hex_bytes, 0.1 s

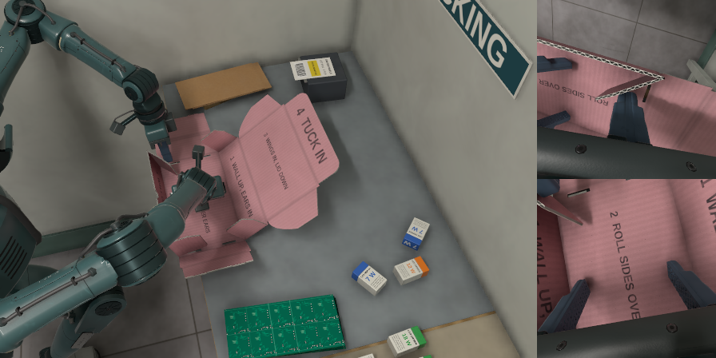R -178 1053 750, -13 86 49, 96 0 27, 94. L -258 1012 840, 14 98 -17, -27 20 94, 0. Base. Camera 1821, -1 80 61, 100 1 0

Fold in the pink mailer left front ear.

8008008008008008002498607D18397FB8207FFFFF800800800
